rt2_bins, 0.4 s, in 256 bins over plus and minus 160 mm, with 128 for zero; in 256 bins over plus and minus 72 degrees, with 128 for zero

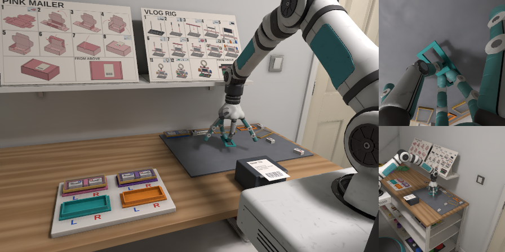R 680 -79 61, 0 0 -100, 96 -29 0, 13, tips 0 -11 147, 102 -33 138, 9 13 147, -9 13 147, -102 -33 138. Base. Camera -149 446 453, 87 -36 -34, -37 -93 4

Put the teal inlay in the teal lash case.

0 99 199 140 128 126 157 255 128 128 128 127 128 129 128 127 128 127 128 128 129 128 129 128 128 128
